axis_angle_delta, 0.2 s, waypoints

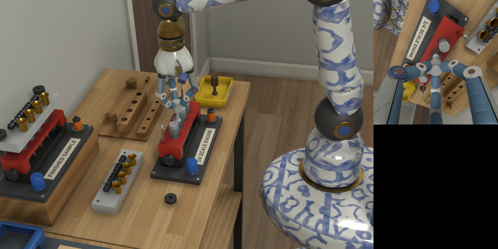R 443 49 160, -1 -1 -100, 100 0 -1, 17, tips 0 -16 146, 14 9 146, -15 8 146. Base. Camera 105 1057 872, 24 -77 -60, -96 -26 -5

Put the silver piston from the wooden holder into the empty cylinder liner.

position: 0.0 0.0 -1.8; rotation: 0.56 -0.81 -0.16 0.1; gripper: 0.3; thumb: 0.0 0.5 -0.3; index: -0.7 -0.4 -0.4; middle: 0.7 -0.3 -0.4
